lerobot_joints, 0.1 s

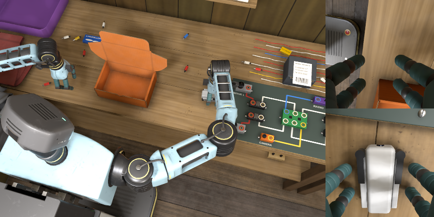R joints 85 56 -99 72 -89 77 8, 540 -398 18, 0 0 -100, -99 -14 0, 72, tips 18 -44 131, 19 45 131, -19 44 131, -19 -44 131. L joints 94 61 -90 123 -86 92 73, 396 205 127, -1 0 -100, 98 18 -1, 38, tips 19 27 131, 19 -27 131, -19 -28 131, -19 27 131. Torso joints 617. Base. Camera -65 -378 1181, 38 14 -91, 26 -96 -4
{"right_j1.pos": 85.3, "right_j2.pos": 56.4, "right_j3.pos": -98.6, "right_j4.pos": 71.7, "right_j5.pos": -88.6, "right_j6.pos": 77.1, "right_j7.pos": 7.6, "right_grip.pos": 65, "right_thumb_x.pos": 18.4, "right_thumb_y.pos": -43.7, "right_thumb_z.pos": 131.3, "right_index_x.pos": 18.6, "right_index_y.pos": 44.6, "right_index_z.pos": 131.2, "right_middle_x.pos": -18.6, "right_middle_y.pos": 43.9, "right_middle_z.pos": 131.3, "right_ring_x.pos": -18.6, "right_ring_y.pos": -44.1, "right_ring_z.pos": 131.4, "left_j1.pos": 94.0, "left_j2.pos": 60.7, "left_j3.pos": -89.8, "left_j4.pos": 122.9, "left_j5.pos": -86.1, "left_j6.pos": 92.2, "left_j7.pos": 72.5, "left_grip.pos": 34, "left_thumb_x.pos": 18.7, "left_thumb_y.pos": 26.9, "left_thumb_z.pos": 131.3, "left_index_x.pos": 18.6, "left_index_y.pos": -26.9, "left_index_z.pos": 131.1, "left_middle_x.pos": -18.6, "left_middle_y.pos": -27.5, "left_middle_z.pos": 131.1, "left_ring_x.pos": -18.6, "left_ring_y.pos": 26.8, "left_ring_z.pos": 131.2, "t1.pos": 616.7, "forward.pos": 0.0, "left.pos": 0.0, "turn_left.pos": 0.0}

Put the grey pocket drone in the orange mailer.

{"right_j1.pos": 85.3, "right_j2.pos": 56.4, "right_j3.pos": -98.6, "right_j4.pos": 71.7, "right_j5.pos": -88.6, "right_j6.pos": 77.1, "right_j7.pos": 7.6, "right_grip.pos": 57, "right_thumb_x.pos": 18.4, "right_thumb_y.pos": -39.7, "right_thumb_z.pos": 131.3, "right_index_x.pos": 18.6, "right_index_y.pos": 40.2, "right_index_z.pos": 131.2, "right_middle_x.pos": -18.6, "right_middle_y.pos": 40.4, "right_middle_z.pos": 131.3, "right_ring_x.pos": -18.6, "right_ring_y.pos": -40.6, "right_ring_z.pos": 131.4, "left_j1.pos": 94.0, "left_j2.pos": 60.7, "left_j3.pos": -89.8, "left_j4.pos": 122.9, "left_j5.pos": -86.1, "left_j6.pos": 92.2, "left_j7.pos": 72.5, "left_grip.pos": 34, "left_thumb_x.pos": 18.7, "left_thumb_y.pos": 27.1, "left_thumb_z.pos": 131.3, "left_index_x.pos": 18.6, "left_index_y.pos": -27.6, "left_index_z.pos": 130.9, "left_middle_x.pos": -18.6, "left_middle_y.pos": -27.2, "left_middle_z.pos": 131.1, "left_ring_x.pos": -18.6, "left_ring_y.pos": 27.1, "left_ring_z.pos": 131.2, "t1.pos": 616.7, "forward.pos": 0.0, "left.pos": 0.1, "turn_left.pos": 0.0}
